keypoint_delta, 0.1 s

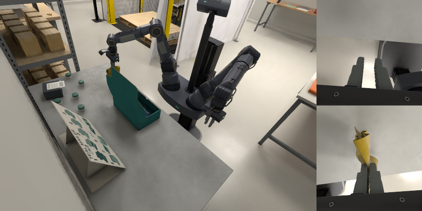R -287 731 1165, -8 99 9, -67 -12 73, 2. L 357 703 616, 0 100 0, -67 0 74, 18. Base. Camera 885, 7 69 72, 99 -10 0

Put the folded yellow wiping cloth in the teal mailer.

R514486470495500508501500501 B500500500
